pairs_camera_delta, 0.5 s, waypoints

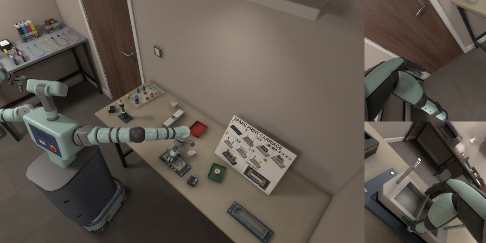R -47 244 1489, 1 67 74, -69 54 -48, 61, tips 13 3 105, 18 77 106, 3 77 105. L -1118 -250 1670, 1 67 74, -48 66 -58, 81, tips 13 10 103, 18 -89 104, 3 -90 105. Base. Camera 1314, -1 -67 -74

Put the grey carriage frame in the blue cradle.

R: position x=-1 y=+5 z=+7 rotation rx=-0.5 ry=-0.4 rz=-0.3 grip=-14 thumb thumb_x=+0 thumb_y=+27 thumb_z=-3 index index_x=+0 index_y=-18 index_z=+0 middle middle_x=+0 middle_y=-11 middle_z=-1 | L: position x=+0 y=+0 z=+0 rotation rx=-0.1 ry=+0.1 rz=-0.1 | base forward=+0 left=+0 turn_left=+0.0
